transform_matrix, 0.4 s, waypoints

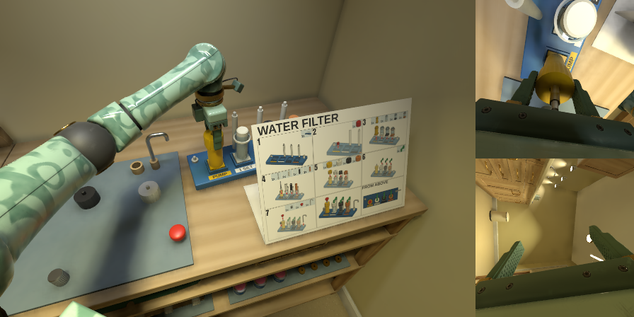R -191 -203 744, -79 54 29, 0 -47 88, 110. L 575 255 1006, 0 1 -100, -73 -68 0, 55. Base. Camera 126 27 1426, 67 23 -71, 33 -94 0
right matrix: -0.614 0.000 -0.790 -0.191 -0.695 -0.474 0.540 -0.203 -0.375 0.880 0.291 0.744; gripper: 0.110
left matrix: 0.679 -0.734 0.000 0.575 -0.734 -0.679 0.006 0.255 -0.004 -0.004 -1.000 1.006; gripper: 0.055
base: 0.000 0.000 0.000

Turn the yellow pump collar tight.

right matrix: -0.614 0.000 -0.790 -0.191 -0.695 -0.474 0.540 -0.203 -0.374 0.880 0.291 0.744
left matrix: 0.673 -0.740 0.000 0.574 -0.740 -0.673 0.006 0.254 -0.004 -0.004 -1.000 1.004; gripper: 0.070
